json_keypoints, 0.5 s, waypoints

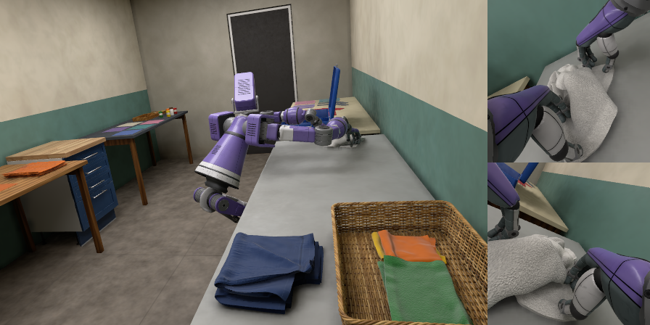R 697 -325 21, 24 3 -97, 97 8 24, 28, tips 15 27 123, 21 70 125, 4 69 125, -13 70 122. L 658 -164 22, 0 -1 -100, -90 44 -1, 49, tips 15 -15 124, 21 -79 125, 4 -79 126, -13 -79 121. Base. Camera -1120 -1620 608, 57 77 -28, 78 -61 -12
{"right": {"points": [668.1, -328.1, 137.3, 673.9, -326.7, 15.0, 720.3, -323.1, 26.7], "thumb": [15.0, 26.6, 123.3], "index": [20.9, 70.1, 125.4], "middle": [3.9, 69.0, 125.2], "ring": [-12.7, 69.6, 121.6]}, "left": {"points": [657.1, -162.0, 142.3, 626.4, -148.6, 22.0, 688.7, -179.1, 22.7], "thumb": [15.2, -14.5, 124.4], "index": [21.1, -79.1, 125.4], "middle": [3.7, -78.8, 125.8], "ring": [-12.6, -79.4, 121.5]}, "base": [0.0, 0.0, 0.000]}

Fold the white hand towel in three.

{"right": {"points": [666.1, -334.1, 134.8, 649.7, -334.9, 10.3, 722.5, -328.0, 22.8], "thumb": [15.0, 3.2, 123.5], "index": [21.0, 76.7, 125.3], "middle": [3.9, 77.2, 125.2], "ring": [-12.7, 77.5, 121.6]}, "left": {"points": [658.1, -162.5, 138.1, 626.4, -148.3, 18.2, 688.3, -178.5, 18.0], "thumb": [15.5, -14.8, 124.4], "index": [20.6, -77.5, 125.2], "middle": [3.7, -78.9, 125.8], "ring": [-12.6, -79.6, 121.5]}, "base": [-0.1, 0.0, 0.000]}
